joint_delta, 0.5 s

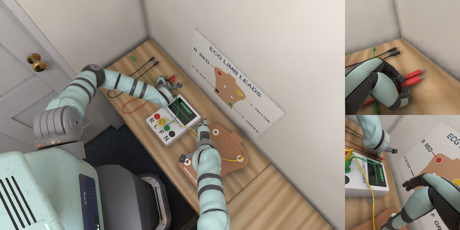R joints 103 9 -113 75 -106 8 -143, 451 195 153, 6 17 -98, 32 93 18, 81, tips 13 -10 103, 18 89 104, 3 90 105. L joints 12 58 -37 93 43 -106 -162, 392 523 3, 49 24 -84, 44 -90 0, 0, tips 14 -30 91, 15 -47 92, 5 -37 62. Torso joints 316. Base. Camera 317 -25 1056, 5 34 -94, 97 -23 -3

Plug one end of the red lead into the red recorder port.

L492516516533523473508501t500497498i500504498m500500495 B500500500
